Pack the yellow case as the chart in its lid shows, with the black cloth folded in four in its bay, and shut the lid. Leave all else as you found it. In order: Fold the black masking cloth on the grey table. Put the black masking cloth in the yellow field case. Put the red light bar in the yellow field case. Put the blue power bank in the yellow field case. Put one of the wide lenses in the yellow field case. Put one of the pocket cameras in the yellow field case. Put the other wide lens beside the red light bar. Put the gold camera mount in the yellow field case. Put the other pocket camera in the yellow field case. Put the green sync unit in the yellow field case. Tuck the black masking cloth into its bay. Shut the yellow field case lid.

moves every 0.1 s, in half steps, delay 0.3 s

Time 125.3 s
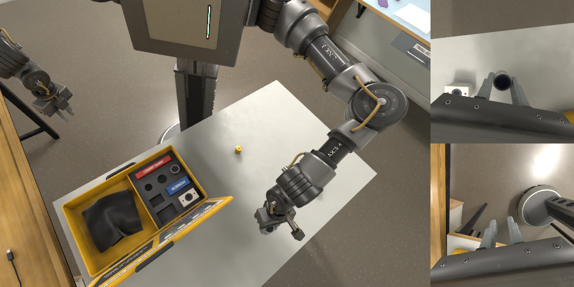C561 R373684372500600500540500592024e330587404 L558691274504596473403497476035e596590323

L418484596501528502500e472492483
L413486589500530500500e446490474
L404490571500526500500
L393492556502524499500
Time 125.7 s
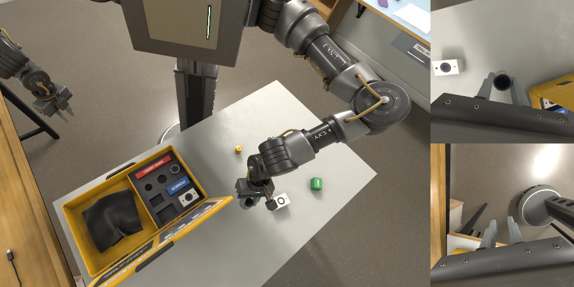C561 R373684371500600500540500592024e330587404 L541688295497596473400495493035e596589323

L384494543499522498500
L382498533498520496500
L379498526499520498500e371500479
L379498521499518498500e373498489
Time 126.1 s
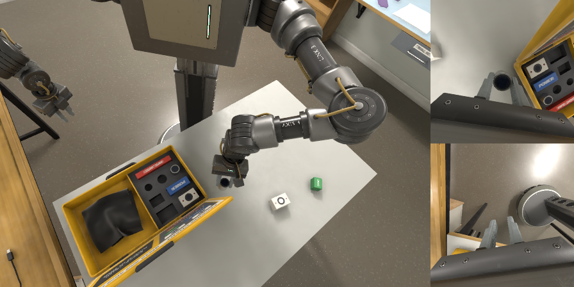C561 R373684371500600500540500592024e330587404 L520686309492596474401495513035e580588316

L378498517497518499500e378502498
L379498515497518499500e384502506
L380504514497518499500
L389512515497516499500
